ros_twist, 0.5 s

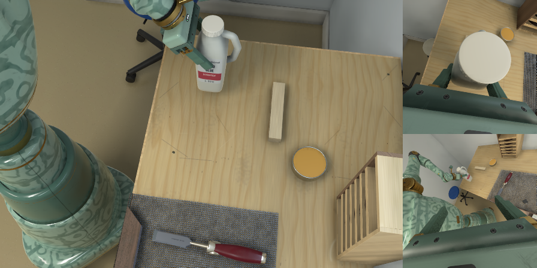R 441 -35 557, -26 72 -64, 91 -4 -42, 110. L 212 475 171, 42 42 -80, 71 -70 0, 69. Camera 684 109 964, -36 26 -90, 60 80 -1

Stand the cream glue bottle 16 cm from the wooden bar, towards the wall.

right_twist: {linear: {x: 0.000, y: 0.000, z: 0.000}, angular: {x: 0.00, y: 0.00, z: 0.00}}
right_gripper: {position: 0.110}
left_twist: {linear: {x: 0.103, y: 0.077, z: 0.040}, angular: {x: 0.00, y: 0.00, z: 0.00}}
left_gripper: {position: 0.059}
